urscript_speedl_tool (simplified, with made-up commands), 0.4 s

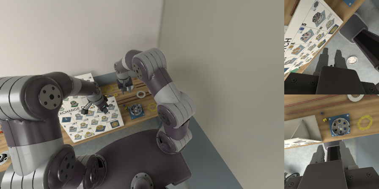R -114 589 438, 0 100 -1, 94 1 34, 40. L -244 597 291, 0 100 -1, 75 -1 -66, 19. Base. Camera 1755, 0 82 57, 100 0 0

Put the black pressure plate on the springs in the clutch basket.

right: speedl(in_tool([-0.001, 0.006, 0.000, 0.01, 0.00, 0.00]), a=5)
right: rq_move(147)
left: speedl(in_tool([0.005, 0.003, -0.001, 0.00, 0.00, 0.00]), a=5)
left: rq_move(203)
set_base([0.017, 0.044, 0.000])
